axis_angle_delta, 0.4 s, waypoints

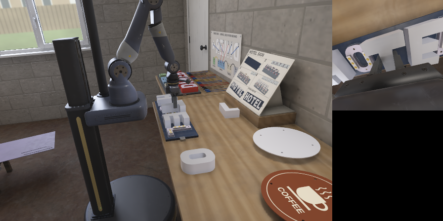R 335 42 79, 0 0 -100, 1 -100 0, 31. Base. Camera 151 -1136 540, 10 92 -38, 99 -14 -7

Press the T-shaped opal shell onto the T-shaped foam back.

position: -0.2 -0.1 -0.5; rotation: -0.41 0.38 -0.83 0.3; gripper: 1.4
base: 0.0 0.0 0.0
